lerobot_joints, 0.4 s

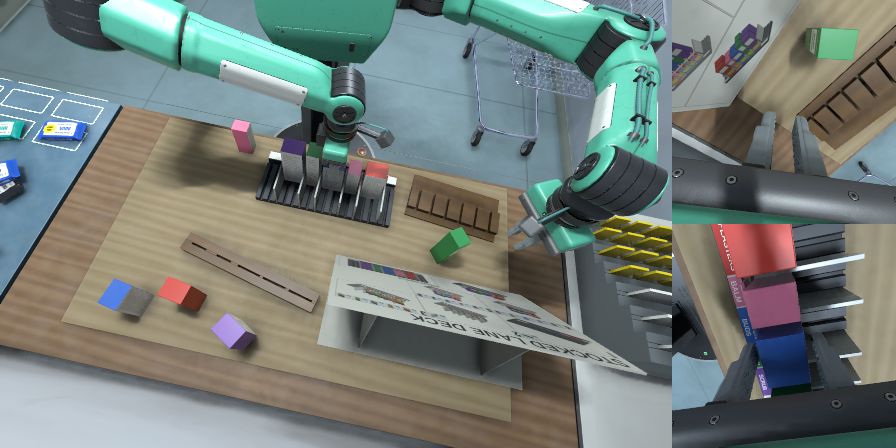R joints 111 11 -108 107 -74 71 10, 465 48 113, 1 0 -100, 99 -16 1, 52. L joints 101 53 -92 82 95 -98 137, 655 396 196, 0 0 -100, -95 -30 0, 18. Torso joints 593. Base. Camera 876 19 728, -39 5 -92, -3 100 7
{"right_j1.pos": 110.8, "right_j2.pos": 10.6, "right_j3.pos": -108.4, "right_j4.pos": 107.2, "right_j5.pos": -74.4, "right_j6.pos": 71.2, "right_j7.pos": 10.1, "right_grip.pos": 48, "left_j1.pos": 101.3, "left_j2.pos": 53.0, "left_j3.pos": -91.6, "left_j4.pos": 82.3, "left_j5.pos": 95.5, "left_j6.pos": -98.2, "left_j7.pos": 136.9, "left_grip.pos": 16, "t1.pos": 592.8, "forward.pos": 0.0, "left.pos": 0.0, "turn_left.pos": 0.0}

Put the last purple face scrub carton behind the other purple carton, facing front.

{"right_j1.pos": 111.8, "right_j2.pos": 11.0, "right_j3.pos": -107.3, "right_j4.pos": 107.0, "right_j5.pos": -73.0, "right_j6.pos": 72.4, "right_j7.pos": 9.5, "right_grip.pos": 48, "left_j1.pos": 101.3, "left_j2.pos": 53.0, "left_j3.pos": -91.6, "left_j4.pos": 82.3, "left_j5.pos": 95.5, "left_j6.pos": -98.2, "left_j7.pos": 136.9, "left_grip.pos": 16, "t1.pos": 592.9, "forward.pos": 0.0, "left.pos": 0.0, "turn_left.pos": 0.0}
